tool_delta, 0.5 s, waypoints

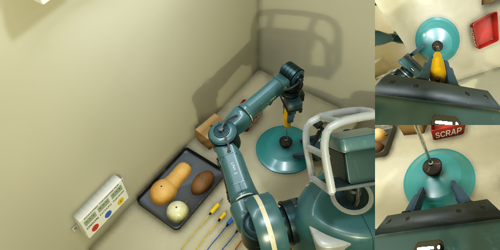R 241 1514 1042, -66 65 37, 49 1 87, 64. L 194 1350 1069, 0 100 0, -22 0 98, 27. Base. Camera 1552, -9 78 61, 99 11 0

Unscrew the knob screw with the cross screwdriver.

R496499503501498499501 L499503504500500376473 B500500500
